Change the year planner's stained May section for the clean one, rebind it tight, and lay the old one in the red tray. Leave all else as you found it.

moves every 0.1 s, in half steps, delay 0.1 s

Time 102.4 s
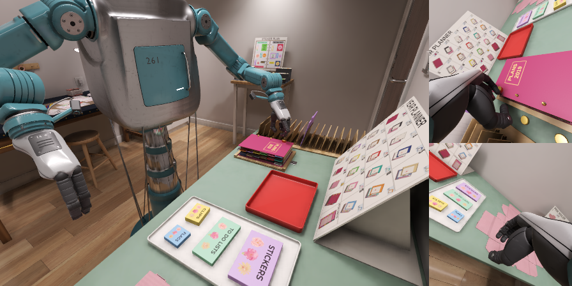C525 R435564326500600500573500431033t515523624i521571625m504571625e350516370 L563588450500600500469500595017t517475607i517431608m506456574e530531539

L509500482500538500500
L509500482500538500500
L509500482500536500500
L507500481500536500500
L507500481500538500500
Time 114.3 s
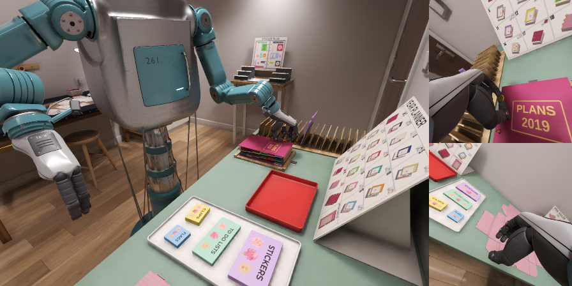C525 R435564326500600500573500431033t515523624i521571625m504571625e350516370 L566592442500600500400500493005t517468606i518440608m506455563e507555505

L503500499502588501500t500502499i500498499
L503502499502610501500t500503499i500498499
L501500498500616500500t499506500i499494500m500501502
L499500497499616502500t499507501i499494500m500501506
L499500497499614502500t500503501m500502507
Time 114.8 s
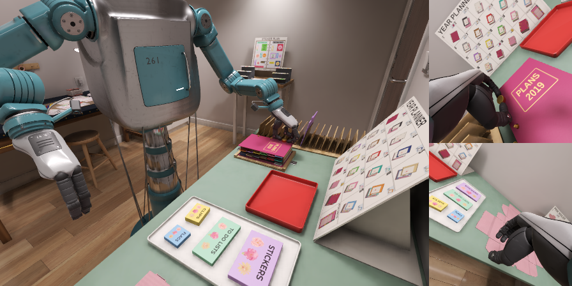C525 R435564327500600500573500431033t515523624i521571625m504571625e350516370 L567592442500600502436499577015t517475606i517433608m506456565e523543527

L503500499496606503500m500501507
L504500500496598503500m500500505
L504498500499596502500m500499504
L501498498499598502500
L497498496497602501500t500495500i500505500
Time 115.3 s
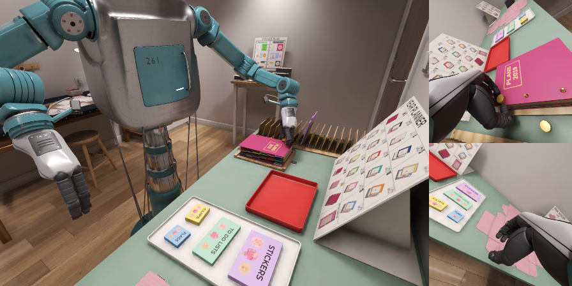C525 R435564327500600500573500431033t515523624i521571625m504571625e350516370 L567592442500600501522499598016t517475607i517432608m506456574e539530523

L497498496497606501500i501505500
L497498496499612502500i501505500
L497500496502614501500t500498500i501505500
L496500498502614501500t500498500i500505500
L497500501503614499500t500498500i500505500
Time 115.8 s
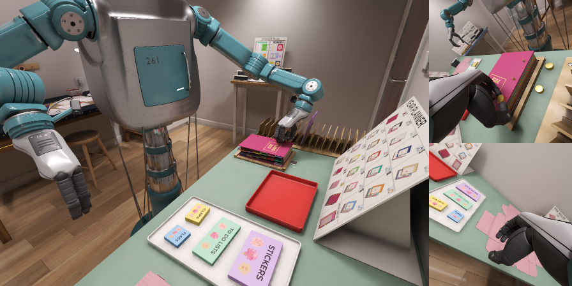C525 R435564326500600500573500431033t515523624i521571625m504571625e350516370 L567592441500600499590500543008t517470607i518438608m506456574e544527501

L497498501503596499500i500500499
L500496500503554499500t500499498i501503498
L502498501503500499500t500495496i501507496m500500497
L502500501503442499500t501492495i502510495
L504500502500404500500t501493497m500500497e507530607
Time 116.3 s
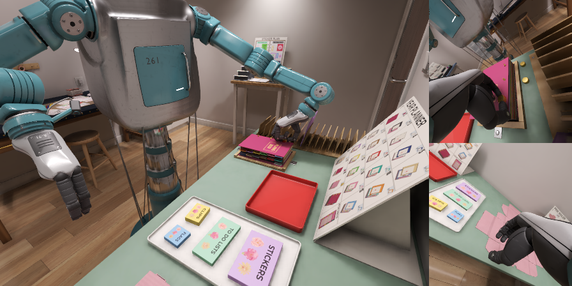C525 R435564326500600500573500431033t515523624i521571625m504571625e350516370 L566592441500600500600500508005t518468605i518440607m506456572e544523485

L504500502500388500500t501492497i502510496m500500497
L503500504500384500500m500500497
L503500504500382500500m500500497
L502500505499384502500i501510495m500500497
L500502504499386502500
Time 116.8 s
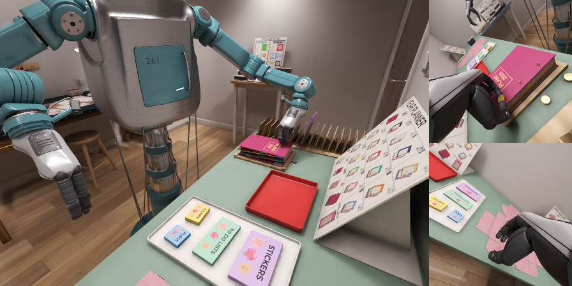C525 R435564326500600500573500431033t515523624i521571625m504571625e350516370 L567592441500600501553499585004t517468606i519441608m506456568e542529511

L498502504498390499500m500500497e457518577
L498500504498396499500e448532555
L497500501497398501500
L496502500498394499500m500499498
L497500501498388499500
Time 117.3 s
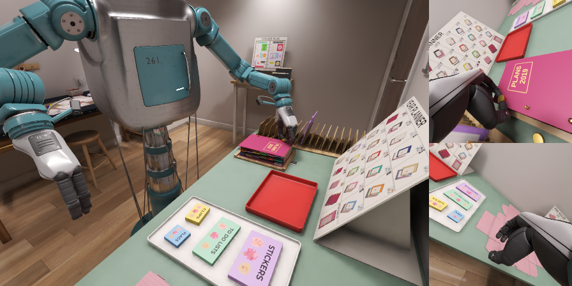C525 R435564327500600500573500431033t515523624i521571625m504571625e350516370 L567592442499600501452499588005t517468606i518440608m506456564e528538529

L498500499498384499500
L498500499499382497500
L498500499501382498500
L498500499500388500500t501494497i502508496
L498500499501428498500t500498499i500503499
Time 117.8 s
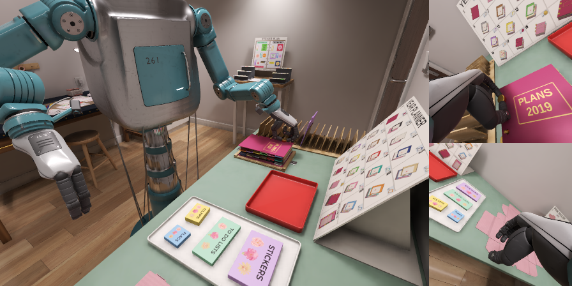C525 R435564327500600500573500431033t515523624i521571625m504571625e350516370 L567592442499600500401499513005t517468606i518441608m506455563e512552514

L499500497501480498500t500501500i500499500
L501500498501540498500
L503500499500584500500t500502500i500499499
L503500499500608500500t500503500i500498500
L504500497499614502500t499506501i499494499m500500501
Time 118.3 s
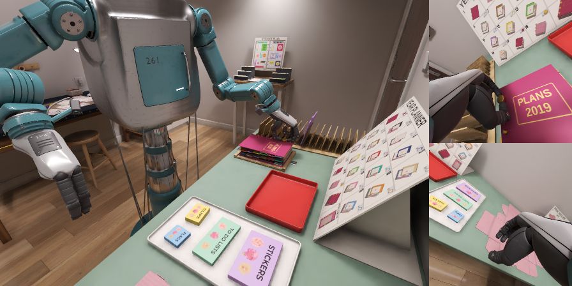C525 R435564327500600500573500431033t515523624i521571625m504571625e350516370 L567592442500600501409500542009t517470607i518438608m506455563e514551518

L501500498499614502500t500507500i499493500m500501505
L501500498497614501500t500503500m500500506
L501498498496606503500i500498500m500500506
L503498499496598503500m500500506
L503498499499596502500m500501505
